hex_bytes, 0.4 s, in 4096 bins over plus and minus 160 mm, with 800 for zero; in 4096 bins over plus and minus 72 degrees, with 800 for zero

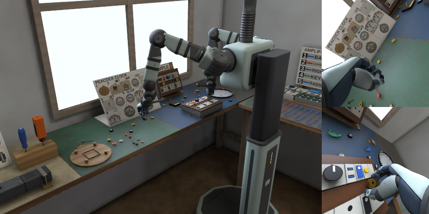R 318 736 1826, -1 100 0, 24 0 97, 32, tips 12 17 104, 20 62 105, 6 62 105, -8 33 55. L -107 691 1441, 0 100 0, 52 0 -86, 11, tips 13 -27 104, 19 -49 105, 5 -51 105, -8 -36 47. Base. Camera 800, -1 40 92, 100 2 0

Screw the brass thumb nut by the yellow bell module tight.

800800800800800800994800800800800800800800800800800800800800800800800800800FFF8197FC80A7F87EC812800800800800800800800800800
